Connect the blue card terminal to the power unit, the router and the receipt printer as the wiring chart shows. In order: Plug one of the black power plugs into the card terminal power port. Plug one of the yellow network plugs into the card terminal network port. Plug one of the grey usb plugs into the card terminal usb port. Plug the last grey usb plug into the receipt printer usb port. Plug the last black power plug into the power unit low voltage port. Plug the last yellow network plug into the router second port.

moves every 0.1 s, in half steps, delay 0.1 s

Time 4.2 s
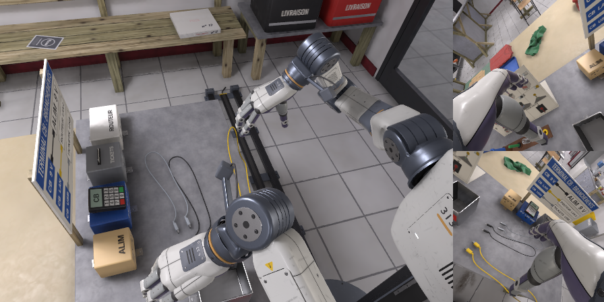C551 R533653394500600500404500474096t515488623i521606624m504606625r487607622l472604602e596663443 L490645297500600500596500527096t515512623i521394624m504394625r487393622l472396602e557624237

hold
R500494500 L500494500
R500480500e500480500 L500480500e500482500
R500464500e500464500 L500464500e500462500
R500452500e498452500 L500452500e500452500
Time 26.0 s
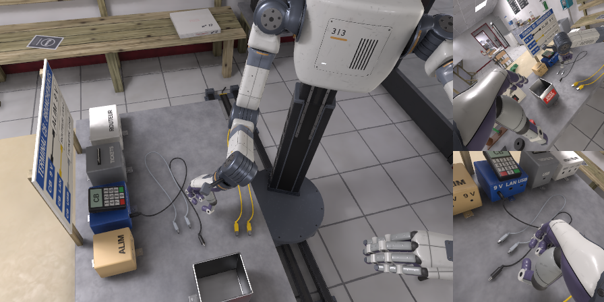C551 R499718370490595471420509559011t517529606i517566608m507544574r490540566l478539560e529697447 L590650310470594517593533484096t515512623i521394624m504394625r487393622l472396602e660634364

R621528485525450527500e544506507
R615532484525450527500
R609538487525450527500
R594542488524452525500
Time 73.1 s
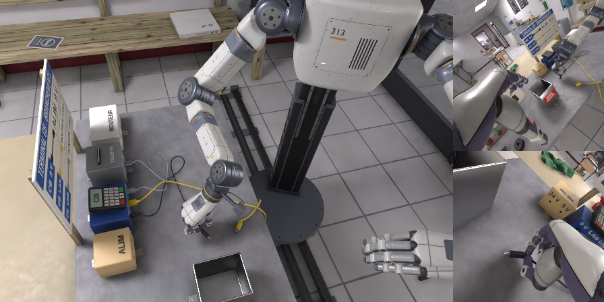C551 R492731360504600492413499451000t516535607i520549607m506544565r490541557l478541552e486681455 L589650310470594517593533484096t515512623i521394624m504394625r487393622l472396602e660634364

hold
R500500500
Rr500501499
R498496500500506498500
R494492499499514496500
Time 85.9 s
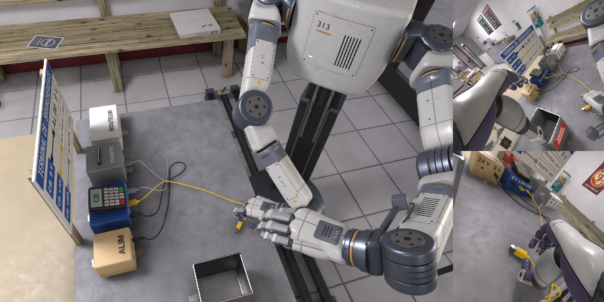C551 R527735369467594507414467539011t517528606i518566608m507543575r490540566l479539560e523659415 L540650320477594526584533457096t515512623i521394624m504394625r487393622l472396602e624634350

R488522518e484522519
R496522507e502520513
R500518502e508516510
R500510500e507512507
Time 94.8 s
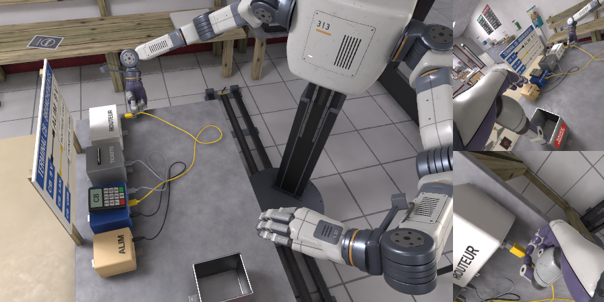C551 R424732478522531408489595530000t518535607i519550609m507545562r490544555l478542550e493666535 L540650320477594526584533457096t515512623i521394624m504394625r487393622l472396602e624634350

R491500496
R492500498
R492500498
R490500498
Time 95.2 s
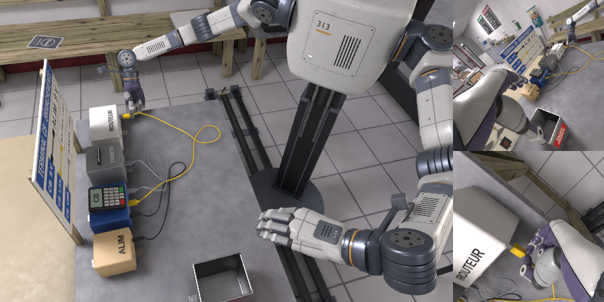C551 R422732477522531408489595530000t518535607i519550609m507545562r490544555l478542550e491666534 L540650320477594526584533457096t515512623i521394624m504394625r487393622l472396602e624634350

hold
hold
Rt501512494i503487490m500500501
Rt501514492i503485488
R496498497t502517490i504483486
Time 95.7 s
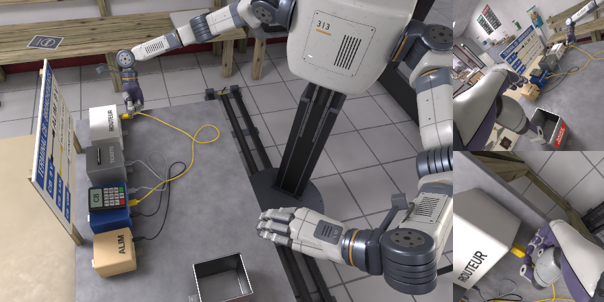C551 R421732477522531408489595530000t518535607i519550609m507545562r490544555l478542550e491666533 L540650320477594526584533457096t515512623i521394624m504394625r487393622l472396602e624634350

R493498496t502518489i504482484
R487496495t503520487i505480482
R485496495500500500500
R485498495
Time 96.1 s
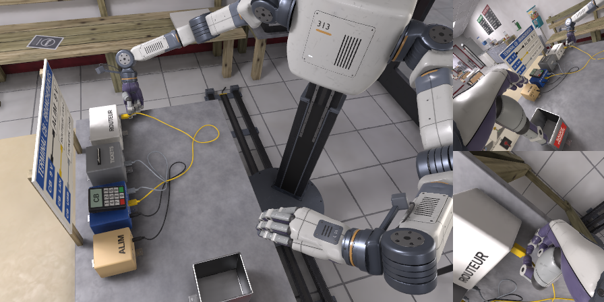C551 R420732477522531408489595530000t518535607i519551609m507545563r490544555l478542550e489666532 L540650320477594526584533457096t515512623i521394624m504394625r487393622l472396602e624634350

R483498495
R481496494
R479496494
R477496493
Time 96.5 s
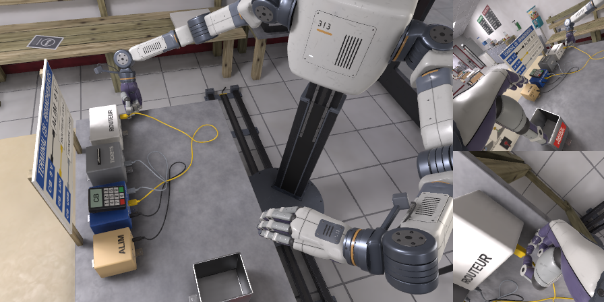C551 R419731477522532408489595530000t517535606i519551609m507545563r490544555l478542550e488666530 L541650320476594526584533457096t515512623i521394624m504394625r487393622l472396602e624634350

R481498494
hold
hold
R481496494
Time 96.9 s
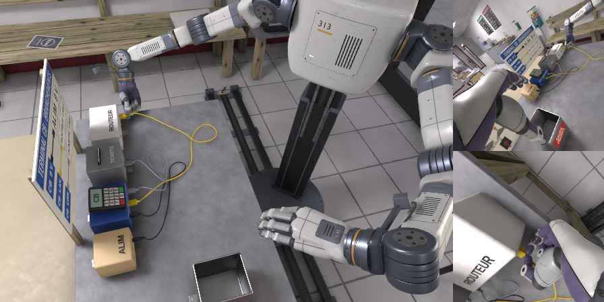C551 R419732477523532408490595530000t517535607i519551610m507545563r490544555l478542550e487666530 L541650320476594526584533457096t515512623i521394624m504394625r487393622l472396602e624634350

hold
hold
R485496495t504524483i506476477
R489496496t505525482i507476476
R495498497500500500500
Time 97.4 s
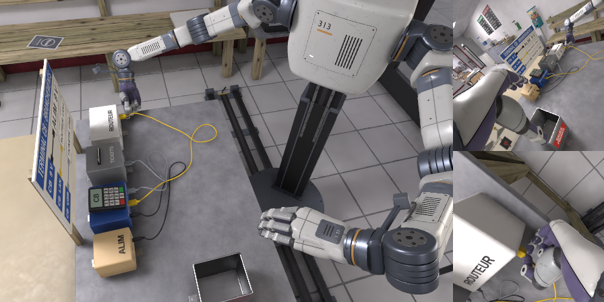C551 R419732477523532408489595530000t517536607i519551610m507545563r490544555l478542550e488666530 L541650320476594526584533457096t515512623i521394624m504394625r487393622l472396602e624634350

R500498500502500500500i506476477r499500500
R504498501506498501500t503519487i504483484m499500502r500499502l500499501
R506498501512498502500t501507496i501498494m499498507r500498506l501499503
R506496501516500503500t501497501i499510498m500499507r500499506l501498508
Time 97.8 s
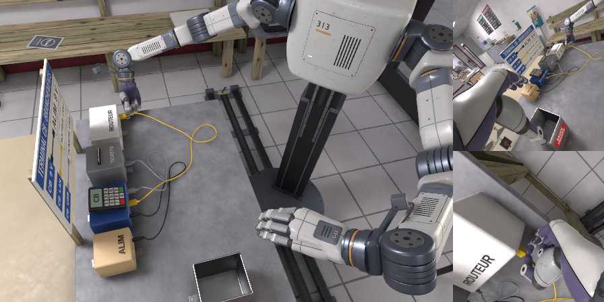C551 R419732477523536409488593534000t517536606i519552609m506545565r490542558l478541552e488665532 L540650320477594526584533457096t515512623i521394624m504394625r487393622l472396602e624634350

R506494501517500505500t500494502i498512499m500499504r500498508l500498505
R503490507515500505500t500493502i499511500m500500502
R500486512511498504500t499493500i499506500m500500502l500500502
R500476518507496505500t499487500i499513500
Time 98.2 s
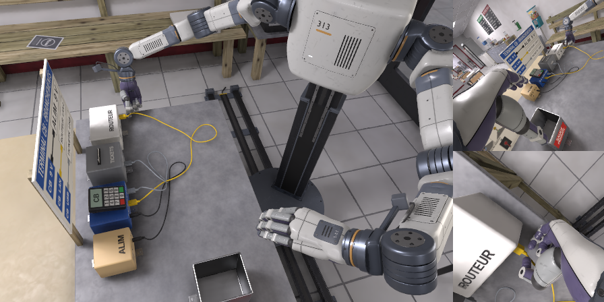C551 R420730478521546414485589544009t518530607i518564608m506544570r490540565l478539557e489661536 L540650320477594526584533457096t515512623i521394624m504394625r487393622l472396602e624634350

R506466522504492509500t497482507i497521511m500500504
R513456517505484515500t496482510l501500501
R520452512504478519500e519470540
R527448509506476524500t498494504
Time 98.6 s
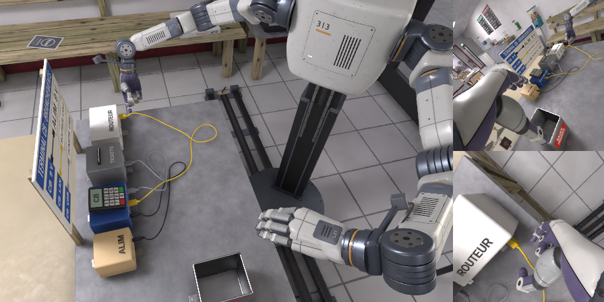C551 R422722482525552418472585545039t514511616i515585618m506544574r490540566l479539559e492656543 L540650320477594526584533457096t515512623i521394624m504394625r487393622l472396602e624634350

R533448509507474524500
R539448510507472524500t500499501
R543448511506472524500t502500500e551500532
R549448512505472525500e564522525
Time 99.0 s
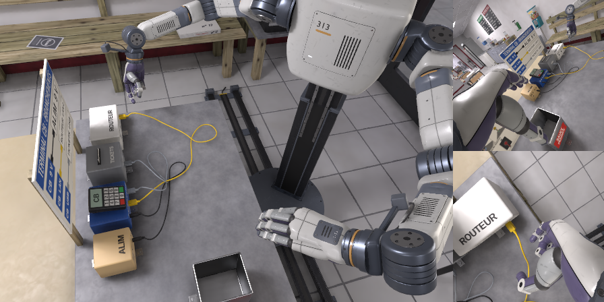C551 R430711484530561427449575541041t514508618i515585618m506544574r490540566l479539559e500653551 L540650320477594526584533457096t515512623i521394624m504394625r487393622l472396602e624634350

R555448513505474525500e572538516
R558450514506474524500e574544508
R557454513504476521500e568532507
R543466509503482517500e553526502
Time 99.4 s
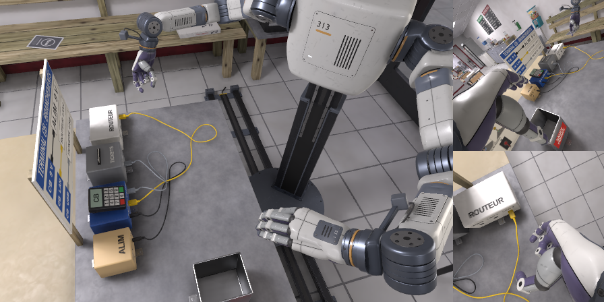C551 R443699488531570436428561532041t515509617i515585618m506544574r490540566l479539559e516660554 L540650320477594526584533457096t515512623i521394624m504394625r487393622l472396602e624634350

R529480506502488511500e536526495
R514490503501492504500e518520491
R504498501
hold
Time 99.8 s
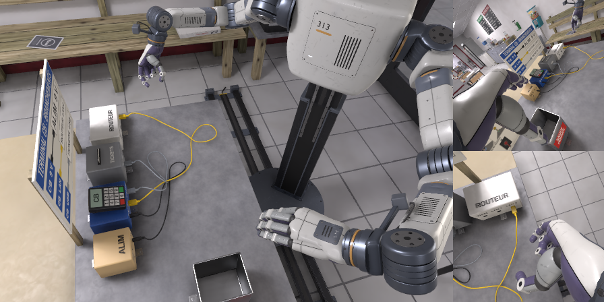C551 R446697488531572438424558530041t515509617i515585618m506544574r490540566l479539559e520664553 L540650320477594526584533457096t515512623i521394624m504394625r487393622l472396602e624634350

hold
hold
hold
hold
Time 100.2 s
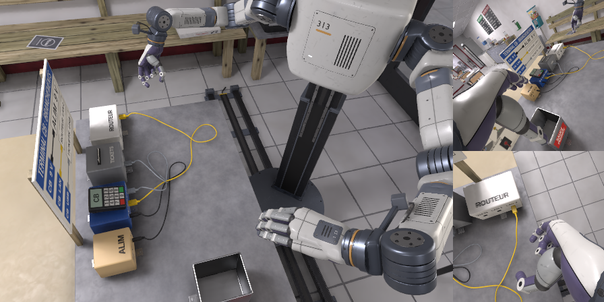C551 R446697488531572438424558529041t515509617i515585618m506544574r490540566l479539559e520664553 L540650320477594526584533457096t515512623i521394624m504394625r487393622l472396602e624634350

hold
hold
hold
hold
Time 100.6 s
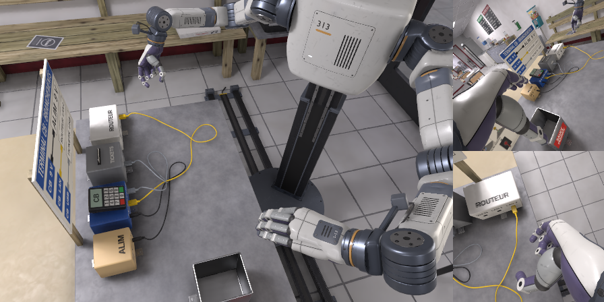C551 R446698488531572438424559529041t515509617i515585618m506544574r490540566l479539559e520664553 L540650320477594526584533457096t515512623i521394624m504394625r487393622l472396602e624634350

done
